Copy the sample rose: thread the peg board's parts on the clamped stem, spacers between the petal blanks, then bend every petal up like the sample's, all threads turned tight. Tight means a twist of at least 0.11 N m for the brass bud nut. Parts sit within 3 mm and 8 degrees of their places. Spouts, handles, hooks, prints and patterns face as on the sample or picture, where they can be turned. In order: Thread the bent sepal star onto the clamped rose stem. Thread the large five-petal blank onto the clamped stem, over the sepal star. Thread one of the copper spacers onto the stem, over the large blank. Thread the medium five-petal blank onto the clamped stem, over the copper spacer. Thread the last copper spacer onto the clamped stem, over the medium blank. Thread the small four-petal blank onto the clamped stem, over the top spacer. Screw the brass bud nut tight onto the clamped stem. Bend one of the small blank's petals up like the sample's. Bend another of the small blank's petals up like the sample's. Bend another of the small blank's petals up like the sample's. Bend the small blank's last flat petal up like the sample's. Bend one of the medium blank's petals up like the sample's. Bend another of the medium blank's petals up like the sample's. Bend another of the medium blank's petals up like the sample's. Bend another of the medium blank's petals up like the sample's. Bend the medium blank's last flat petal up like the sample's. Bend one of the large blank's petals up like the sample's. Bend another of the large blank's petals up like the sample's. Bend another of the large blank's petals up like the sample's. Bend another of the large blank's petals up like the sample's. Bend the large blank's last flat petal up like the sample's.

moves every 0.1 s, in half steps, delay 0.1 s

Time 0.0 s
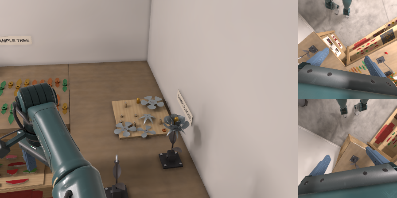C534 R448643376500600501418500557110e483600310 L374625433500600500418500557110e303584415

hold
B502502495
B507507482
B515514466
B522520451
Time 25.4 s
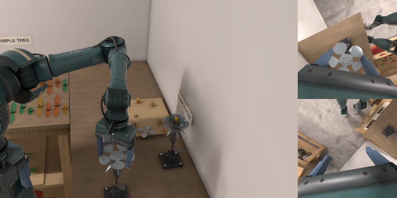C534 R429643359501600500548500588110e367600317 L479678429496600495409498541087e473621506

L500512500
L500520500
L500522500
L500520500
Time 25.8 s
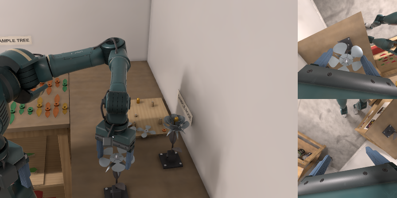C534 R429643359501600500548500588110e367600317 L479681429496600495409498541087e473622506

L500514500
L500508500
L500502500500500500515
hold
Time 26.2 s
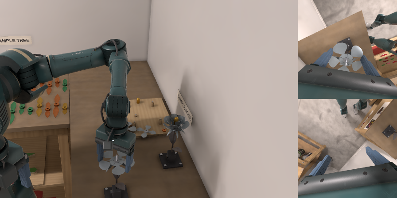C534 R429643359501600500548500588110e367600317 L479684429496600495409498541087e474624506

hold
hold
hold
hold
L500488500
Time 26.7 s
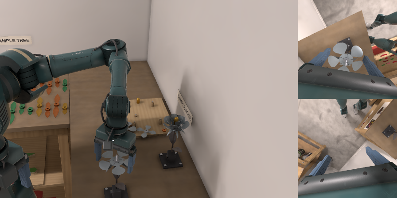C534 R429643359501600500548500588110e367600317 L479683429496600495409498541102e474624506

L500472500
L499454503
L501442512500502500500
L503444537500508500500
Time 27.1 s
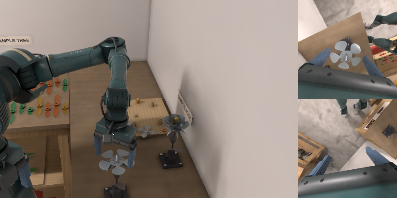C534 R429643359500600500548500588110e367600317 L479676429496600495409498541102e473622506

L505454567502514499460
L505458591502520499460
L503458607502522499460
L489464614502524499460
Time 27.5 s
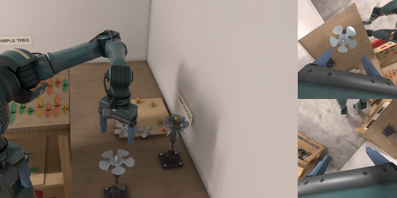C534 R429643359501600500548500588110e367600317 L480665445497600496414499552086e468620518

L476476613502526499460
L483500606503524501460
L503526597503524501500
L533552587502524499500
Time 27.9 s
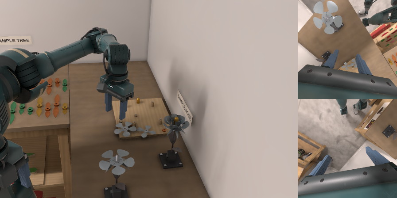C534 R429643359501600500548500588110e367600317 L477662469497600497425499566050e456626536

L554570579502524499500
L563576574502524499500
L564578572502524499500
L564576572503524498500
